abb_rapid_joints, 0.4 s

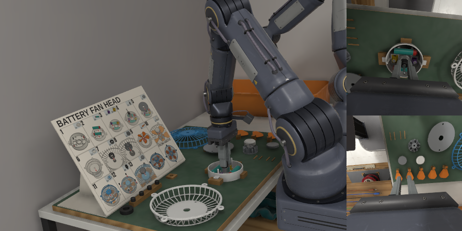R joints -24 7 -40 117 -18 54 85, 351 -321 185, 0 0 -100, 100 1 0, 16. L joints -37 51 -5 103 -20 40 52, 395 -31 62, 0 0 -100, -1 100 0, 16. Torso joints 520. Base. Camera -223 1109 590, 55 -79 -27, -83 -54 -11
T_ROB_R: MoveAbsJ [-24.3,7.5,-39.7,116.5,-18.3,54.0,84.6], vmax, fine, tool0;
T_ROB_R: g_MoveTo 16.0;
T_ROB_L: MoveAbsJ [-37.2,51.1,-4.8,102.6,-20.3,39.5,51.5], vmax, fine, tool0;
T_ROB_L: g_MoveTo 16.2;
Set_torso [520.2];
Set_base [0.0,0.0,0.0];

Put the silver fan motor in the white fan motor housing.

T_ROB_R: MoveAbsJ [-24.3,7.4,-39.6,116.3,-18.3,54.3,84.6], vmax, fine, tool0;
T_ROB_L: MoveAbsJ [-36.8,52.7,-5.1,102.7,-20.5,37.8,51.6], vmax, fine, tool0;
T_ROB_L: g_MoveTo 0.2;
Set_torso [519.1];
Set_base [0.0,-0.2,0.0];
